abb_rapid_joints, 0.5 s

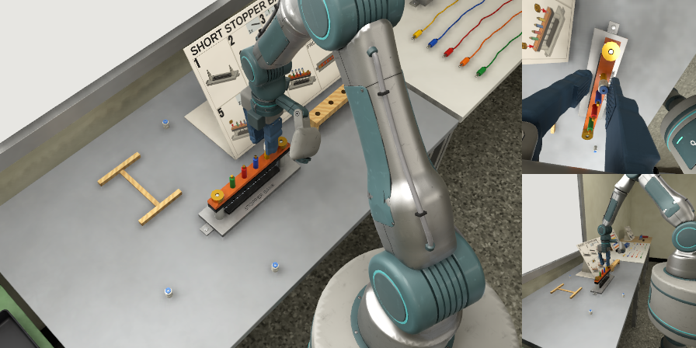R joints 12 36 114 -2 33 -106, 502 -108 134, -5 -1 -100, -99 -9 5, 26. Torso joints 276. Camera -98 416 1187, 43 -36 -82, -64 -77 0
MoveAbsJ [12.4,35.9,113.9,-2.0,32.8,-106.0], vmax, fine, tool0;
g_MoveTo 26.3;
Set_torso [275.8];

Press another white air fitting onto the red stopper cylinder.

MoveAbsJ [11.0,29.0,119.6,-3.2,35.3,-95.4], vmax, fine, tool0;
